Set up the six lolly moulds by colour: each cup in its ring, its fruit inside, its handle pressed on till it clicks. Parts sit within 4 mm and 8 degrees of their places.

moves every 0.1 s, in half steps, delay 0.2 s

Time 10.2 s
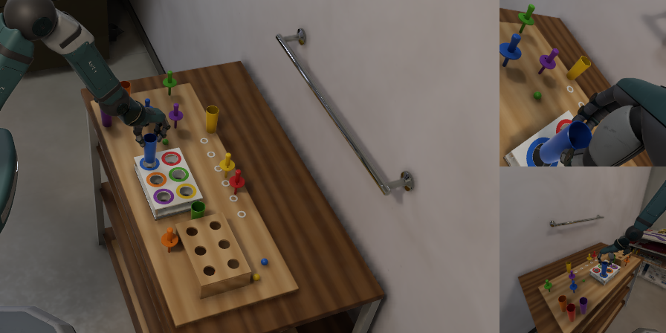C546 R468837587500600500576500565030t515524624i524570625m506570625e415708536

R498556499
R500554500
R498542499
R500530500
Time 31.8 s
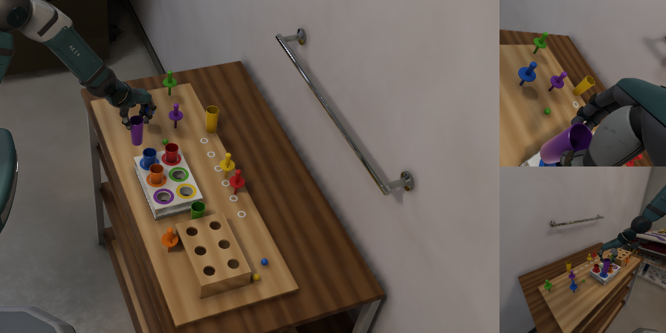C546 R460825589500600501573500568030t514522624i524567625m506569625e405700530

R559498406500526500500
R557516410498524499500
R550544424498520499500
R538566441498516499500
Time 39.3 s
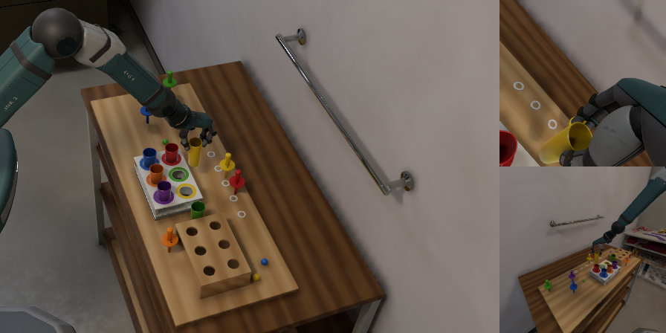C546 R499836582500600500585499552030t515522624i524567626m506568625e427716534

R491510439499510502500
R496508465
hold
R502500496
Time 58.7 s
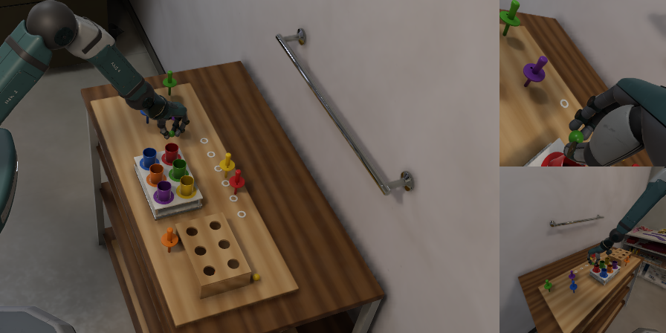C546 R483842598500600501577499564014t515532624i524561626m506561625e423719544

R524514423498514499500
R519524445500510500500
R512526468500506500500
R505518485
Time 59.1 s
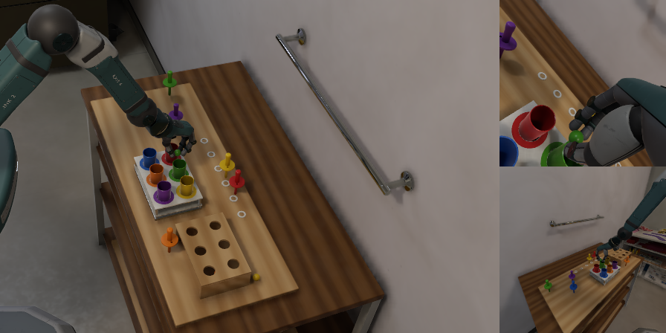C546 R488843581500600500584500555014t515532624i524561626m506561625e425716536

hold
hold
R501500498500500500500
hold
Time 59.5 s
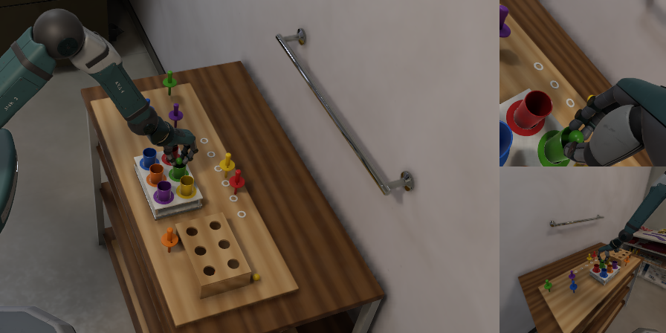C546 R489846578500600500585500553014t515532624i524561626m506561625e428717535

R500500500
Rt500501500m500499500
R500496500t500501500m500499500
Rt500498500i500502500m500502500
R500494500t500496500i500505500m500505500
R498494499t500489500i500511500m500512500
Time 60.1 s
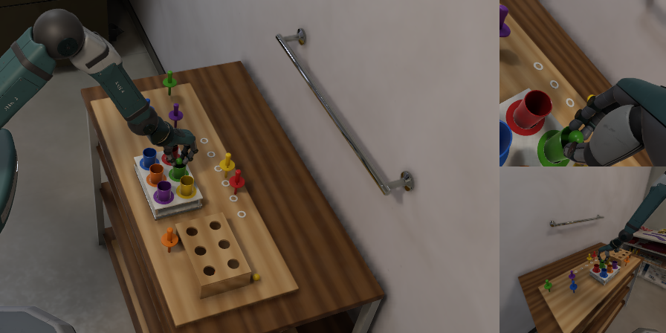C546 R489846578500600500585500553014t515532625i524561626m506561626e428717535

R500492500t500478500i500521500m500522500
R506486492500502500500t500480500i500519500m500520500
R520474476499506502500
R536472455499512502500
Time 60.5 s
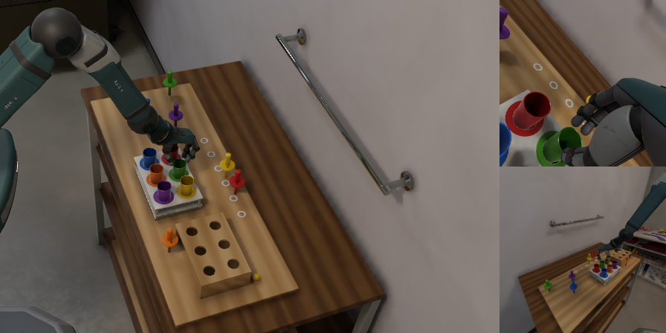C546 R489845578500600500585500553035t515522625i524572626m506572626e427716535

R552480436499518502500
R563494421499520502500
R567500416499520502500
R568504415499520502500
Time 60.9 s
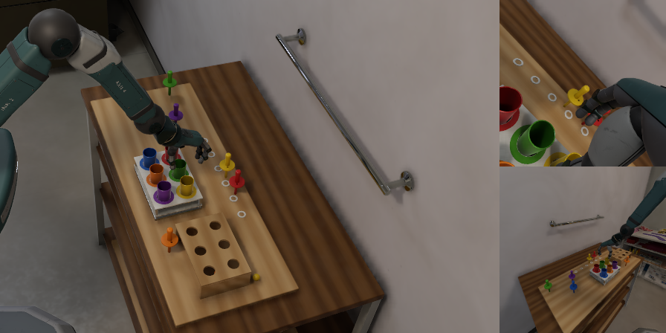C546 R495840569499600500589501546062t515508625i524585626m506586626e428714530

R568506415499520502500
R566508414499520502500
R566508414499518502500
R568508415500518500500
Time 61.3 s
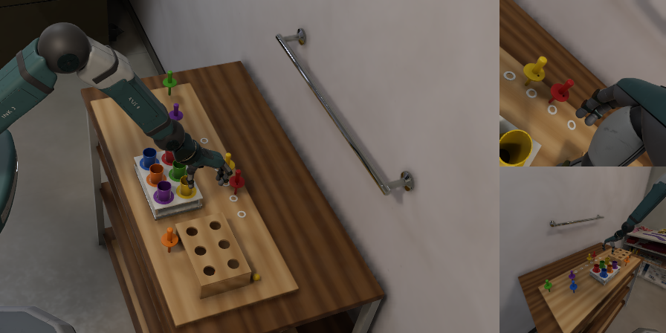C546 R509840552497600499595503532062t515508625i524585626m506586626e434717522

R566508414500518500500
R566508414499518502500
R566508414499516502500
R566508414499516502500
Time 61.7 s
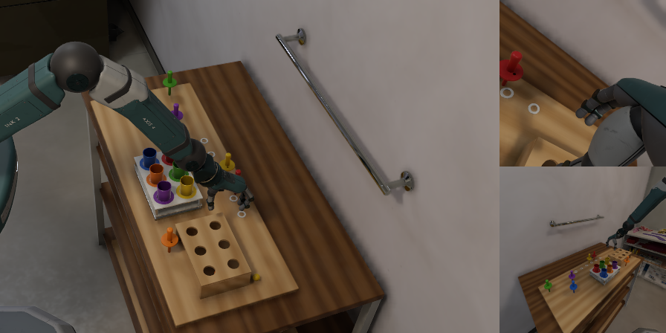C546 R523842535496600500598504519062t515508625i524585626m506586626e440722515

R566510414500514500500
R565514416500514500500
R564522417500514500500
R560534422500512500500
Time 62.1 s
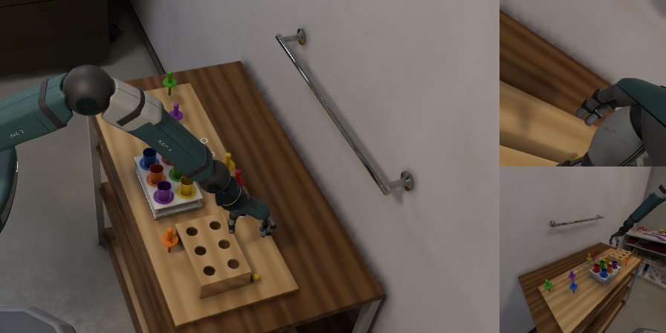C546 R537844518494600500600506507062t515508625i524585626m506586626e447730507

R551548431500510500500
R539556450500508500500
R522556471
R509542486
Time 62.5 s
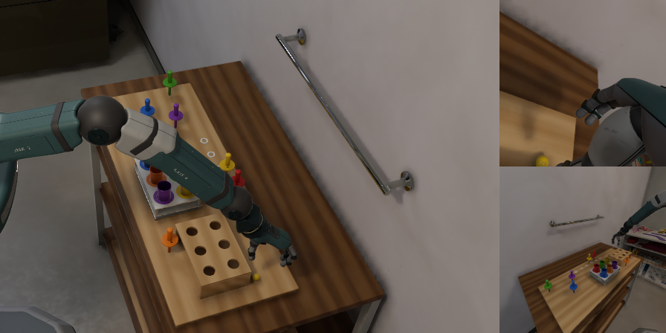C546 R550851502493600500600507498062t515508625i524585626m506586626e454744500

R503518495
R501504498500500500500
hold
hold
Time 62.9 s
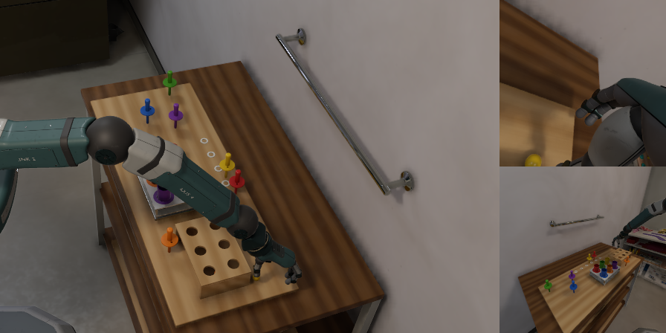C546 R553860498493600500600507496062t515508625i524585626m506586626e457753498

R498512499
R498526499
R498534499
R500534500
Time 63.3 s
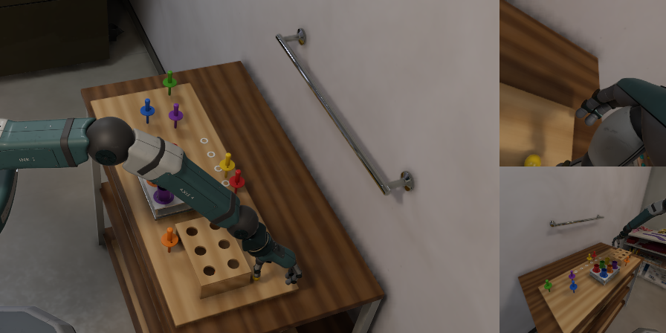C546 R553860498493600500600507496062t515508625i524585626m506586626e457753498

R500526500
R501520503
R500510513501498498500
R502504525500496500500
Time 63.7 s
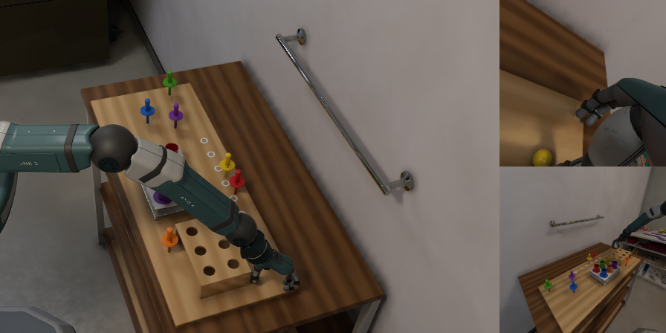C546 R553867498493600500600507496062t515508625i524585626m506586626e458758498

R503500532500496500500
R505500533500494500500
R504500535500494500500
R503500532500496500500
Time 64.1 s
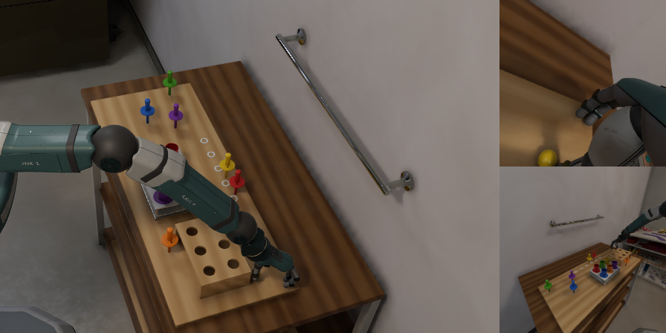C546 R553869502493600500600507498062t515508625i524585626m506586626e458760500

R502500521
R500500509500498500500
hold
hold
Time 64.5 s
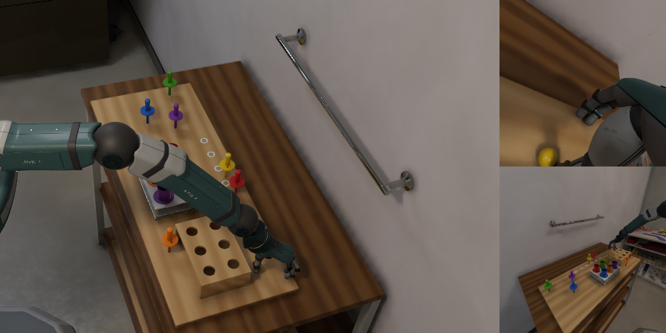C546 R554869508493600500600507501062t515508625i524585626m506586626e459761503

hold
hold
hold
hold
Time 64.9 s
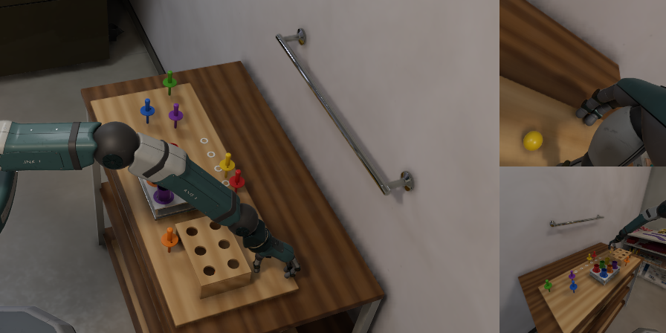C546 R554869508493600500600507502062t515508625i524585626m506586626e459761503

hold
hold
hold
hold
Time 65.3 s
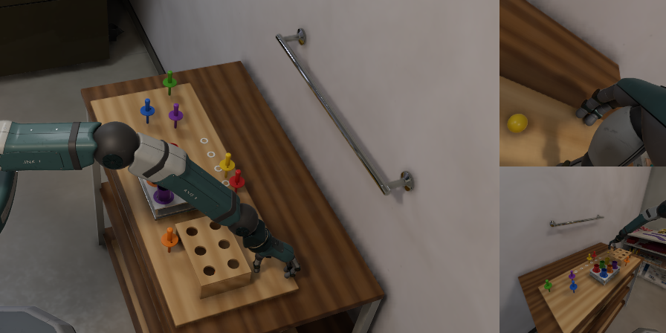C546 R554869508493600500600507502062t515508625i524585626m506586626e459761503

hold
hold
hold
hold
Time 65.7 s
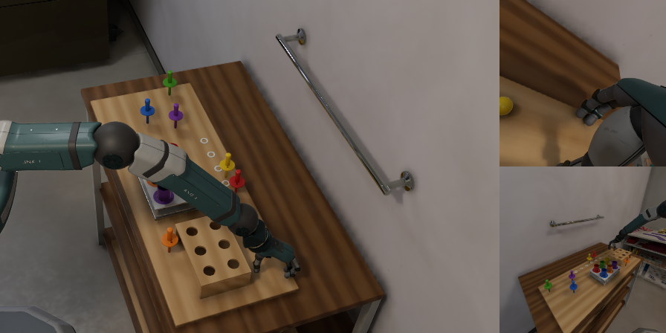C546 R554869508493600500600507502062t515508625i524585626m506586626e459761503

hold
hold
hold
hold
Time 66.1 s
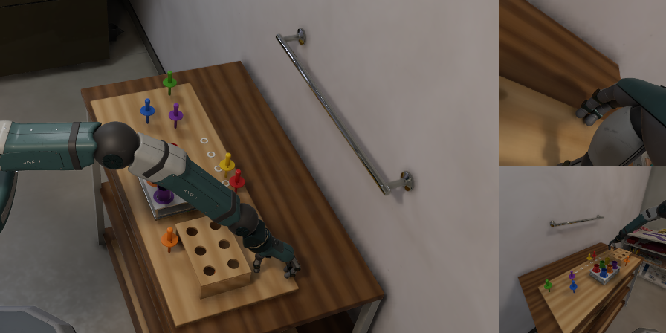C546 R554869508493600500600507502062t515508625i524585626m506586626e459761503

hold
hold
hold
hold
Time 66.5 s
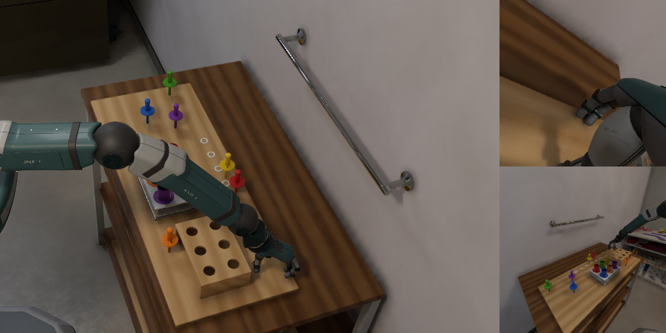C546 R554869508493600500600507502062t515508625i524585626m506586626e459761503

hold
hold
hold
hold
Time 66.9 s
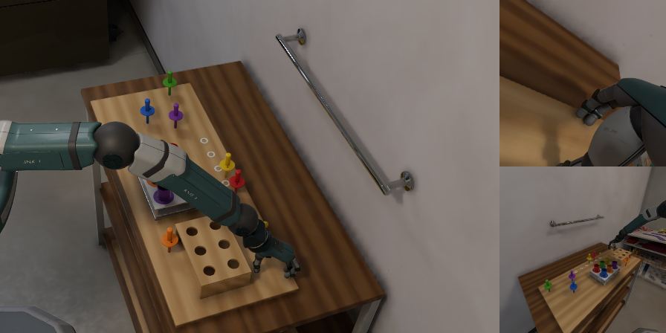C546 R554869508493600500600507502062t515508625i524585626m506586626e459761503

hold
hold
R493482506501500498500t500506500i500495500m500494500
R486464516500498496500t500512500i500489500m500488500
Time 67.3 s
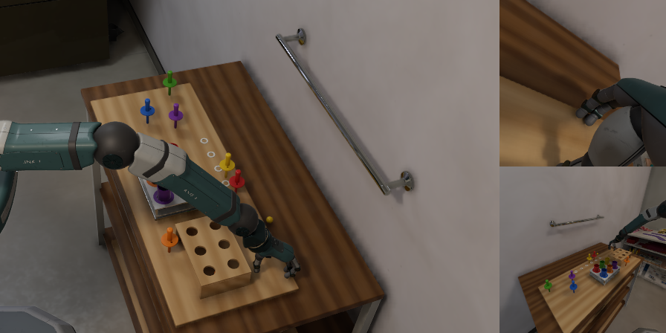C546 R554869508493600500600507502062t515508625i524585626m506586626e459761503

R473458530501494494500t500512500i500489500m500488500
R462466540501492494500t500511500i500489500m500489500
R464480541501494494500t500503500
R471492535501494494500t500503500
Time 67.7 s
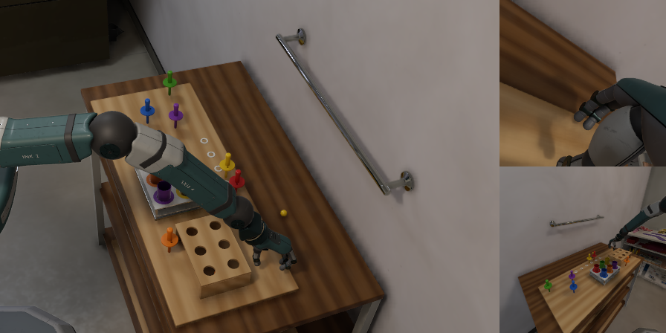C546 R551863511496600500600504503044t515517625i524576626m506576626e457753504

R483498518t500501499i499497499m500498499
Rt500502499m500498499
R499500502t500502500i500500499m501500500
Ri500501500
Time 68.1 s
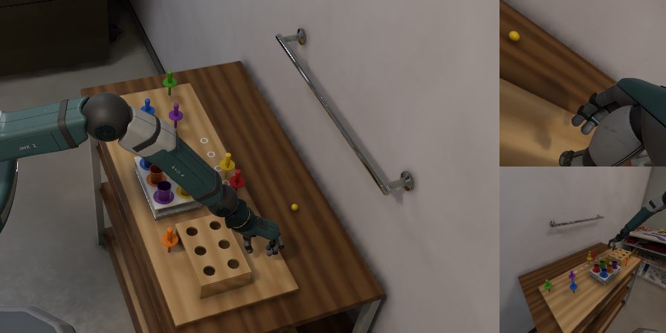C546 R545860518500600500600500507032t515522625i524569626m506570626e454745508

hold
hold
hold
hold
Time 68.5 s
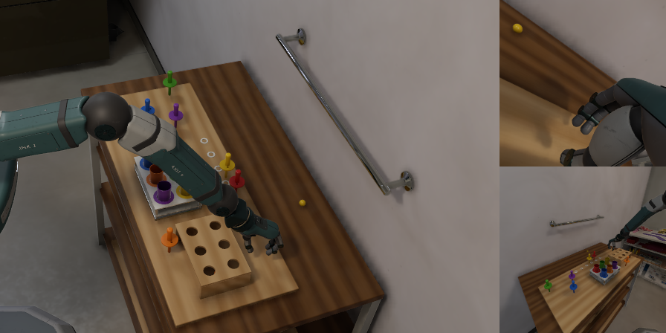C546 R545860518500600500600500507030t515524624i524569625m507570626e454745508

hold
hold
hold
hold
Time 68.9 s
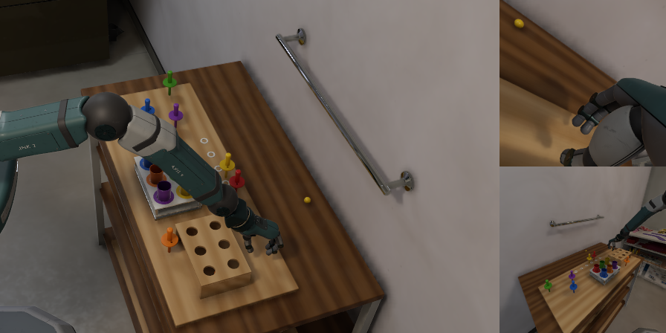C546 R545860518500600500600500507030t515524625i524569625m507570626e454745508

hold
hold
hold
R495476497499500497500
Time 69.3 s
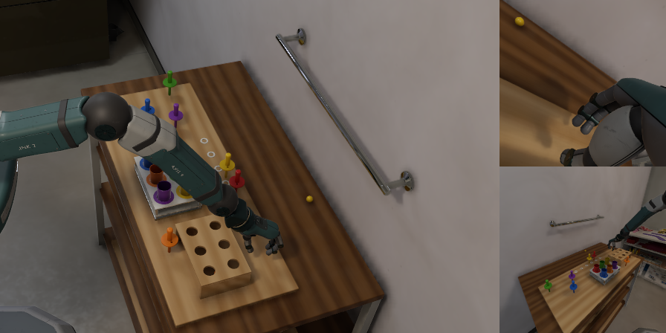C546 R545860518500600500600500507030t515524625i524569625m507570626e454745508

R481450493498498495500
R454440485498496486500
R427448477495496478500
R408466471493494472500
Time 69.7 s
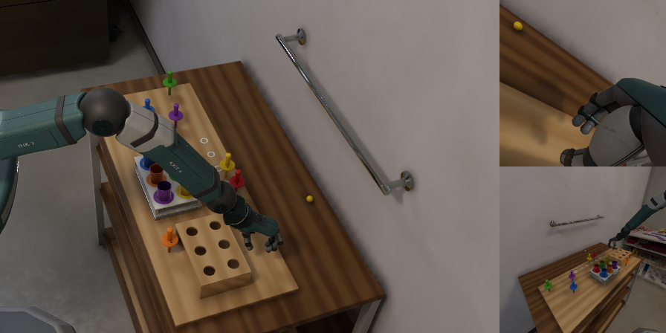C546 R543855518502600499600498508030t515524625i524569625m507570626e452740507

R400484467492494470500
R397500466490494469500
R397508466487496470500
R397514466487496470500
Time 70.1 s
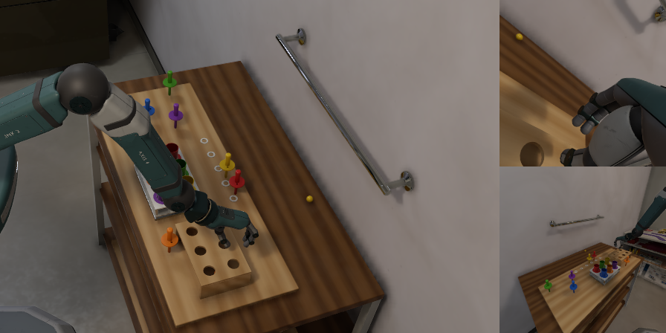C546 R526847512522598495597479512030t515524625i524569625m507570626e444725505

R399516467487498470500
R400518465486500469500
R400520465486502469500
R403526466485502471500
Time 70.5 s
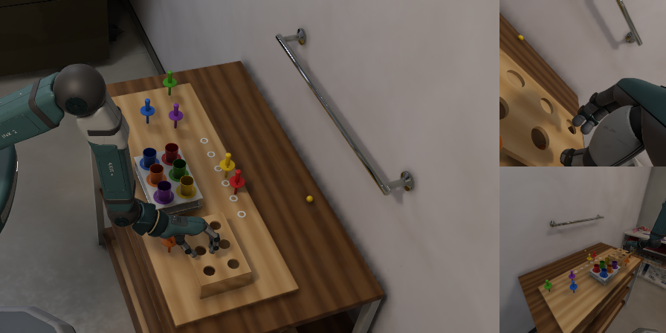C546 R505849505543589488590459517030t515524625i524569625m507570626e444725502

R412532471486504474500
R433538478489504480500
R457540484493502486500
R479528493
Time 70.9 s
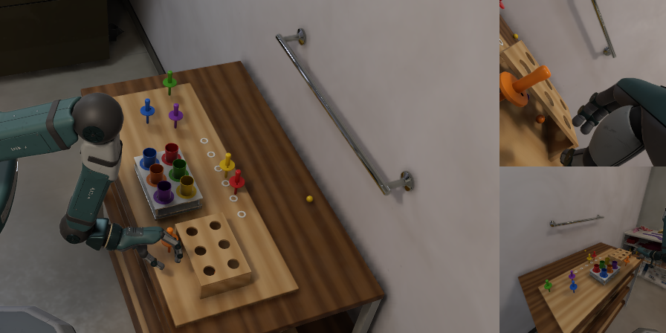C546 R486853498561577479579443522030t515524625i524569625m507570626e453741498

R493512497
R499502497498500499500
hold
R500500500500500500500
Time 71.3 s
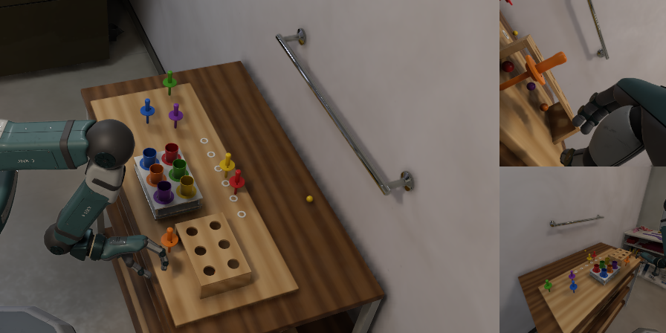C546 R480858496565572476576439522030t515524625i524569625m507570626e457753497

R500500500i500501500
Rt515506500i501511501m500505501
Rt539524492i503538497m500526504
Rt550544477i503561483m499557496
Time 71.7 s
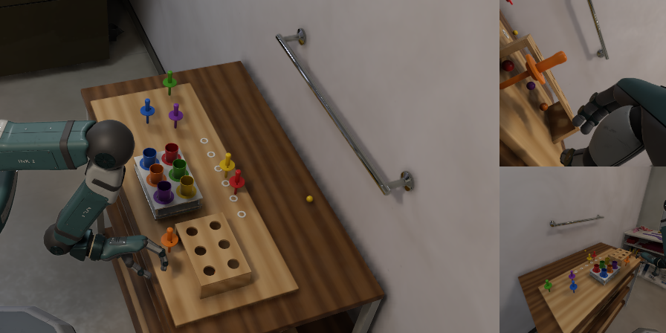C546 R480858496565572475576439523031t515524625i524570625m507570626e457753497

Rt538559461i502556476m498571480
Rt505562454i500537476m497552478
Rt487543468i500518484
Rt489519485i500508492m499510491
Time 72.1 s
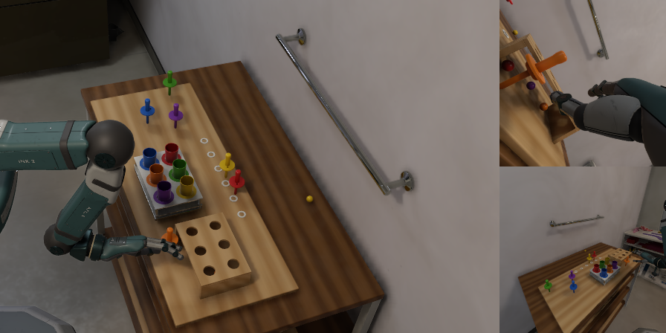C546 R480858496565572475576439523045t571572598i527631609m506633619e457753496

Rt492505499i500504496m500507494
R499502502502500501500t497501501m500506495
R495512506506500505500m500504496
R488522512514502509500t498501499
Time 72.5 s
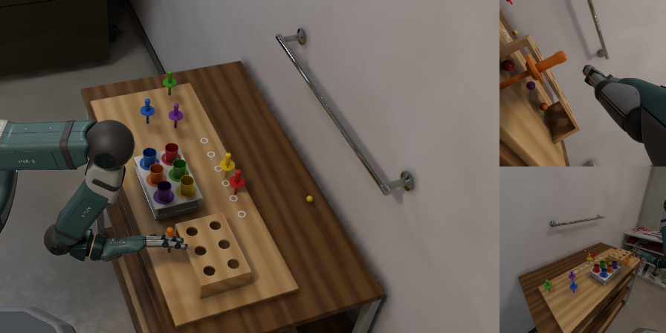C546 R480858496565572475576439523030t558603575i527643597m504651604e457753496

R484530515519502511500m500500499
R484532515522504514500
R488534512522504514500
R489536510522506514500
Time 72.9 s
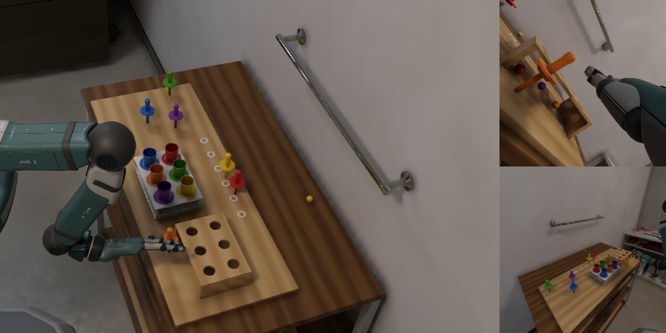C546 R477863498560578483580442515030t555604574i527644597m504653602e457755497

R492538507522506514500
R496540505519508515500
R499546502516508512500
R505552503512506508500
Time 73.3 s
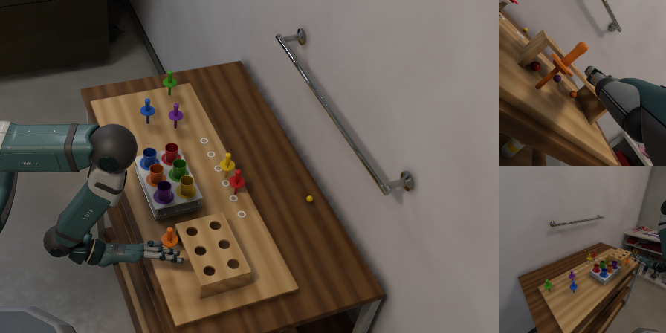C546 R475871501551586493586449503030t556604574i527644597m504653602e458758498

R522554504506502505500
R537548506
R547530508500498500500
R550512510500496500500
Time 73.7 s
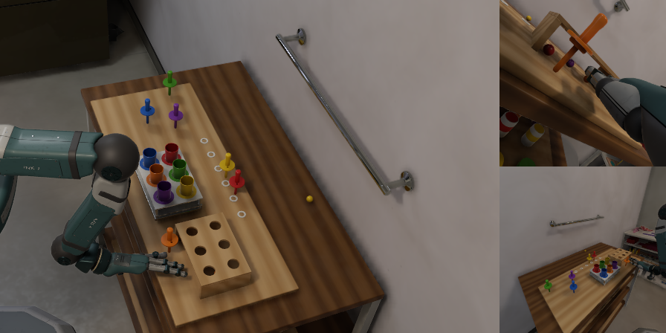C546 R478882502546589498589454497030t556604574i527644597m504653602e459764498

R546504510
R541500508500498500500
R539498507500498500500
R541498508500498500500
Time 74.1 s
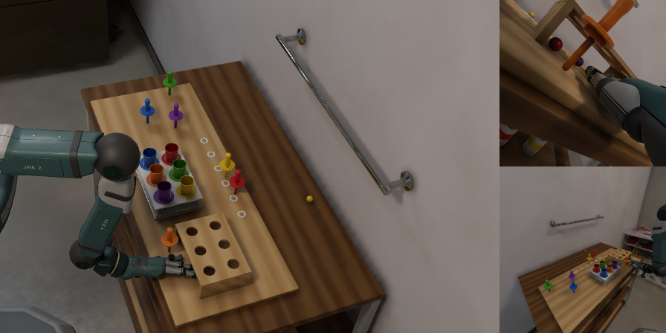C546 R488885504546589499589454498030t556604574i527644597m504653602e459766500

R538500509500498500500
R539500507500498500500
R539498507
R539498507500498500500
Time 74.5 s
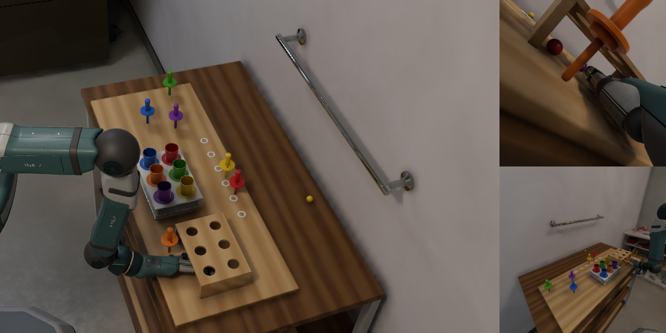C546 R496885505546589500589454500030t556604574i527644597m504653602e459764501

R540500509
R541500508500498500500
R539500507
R539498507
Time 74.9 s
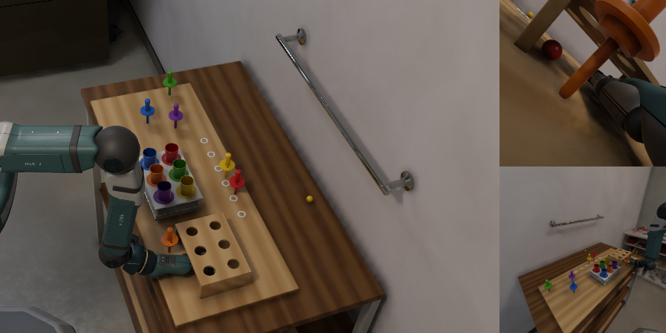C546 R505885507546589501589454501030t556604574i527644597m504653602e459763502

R540498509500498500500
R534500507
R504500500
R472500494
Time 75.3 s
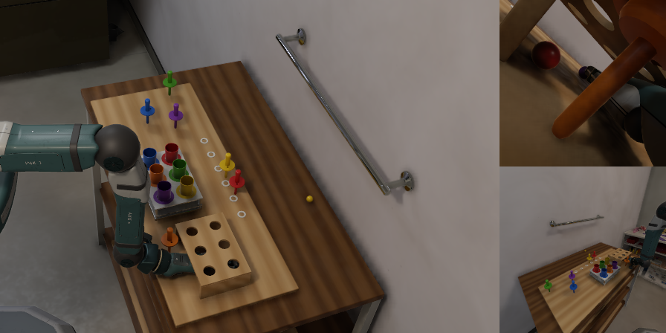C546 R513885509545589501589455502030t556604574i527644597m504653602e459763503

R445498490501502498500
R429500487
R419500485500504500500
R411502483
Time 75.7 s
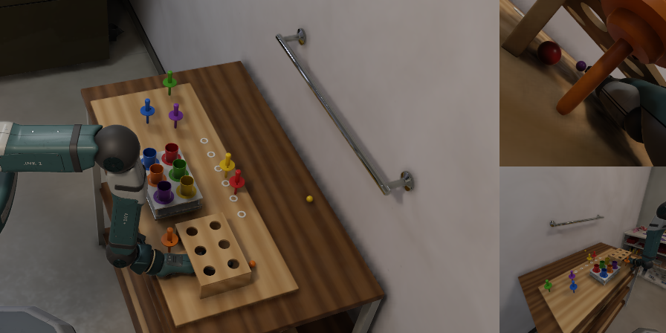C546 R506885507546589501589454501030t556604574i527644597m504653602e459763503

R409500482500504500500
R407498482500504500500
R411488483500506500500
R419474485
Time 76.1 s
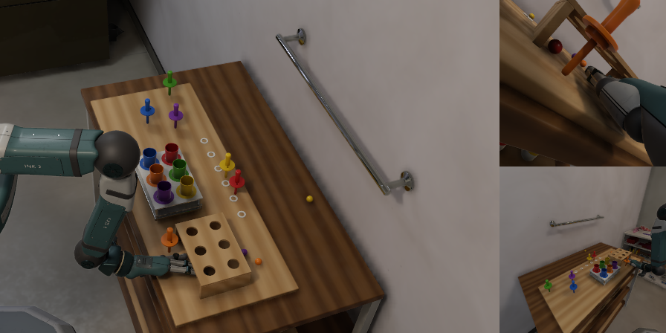C546 R487885504546589499589454498030t556604574i527644597m504653602e459765501

R443448489499504502500
R468424492
R488414497
R496416498
